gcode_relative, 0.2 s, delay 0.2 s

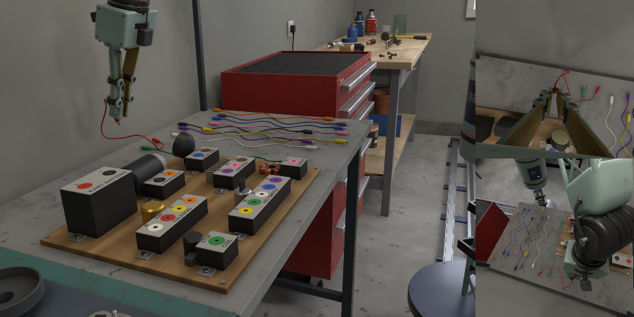R 1093 -60 155, 22 -15 -96, -58 -82 0, 11. Base. Camera 1008 1030 397, -17 -92 -34, -98 20 -5

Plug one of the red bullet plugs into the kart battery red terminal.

G91 G1 X19.7 Y51.8 Z3.8 A-2.1 B-3.1 C-0.2 S0.0
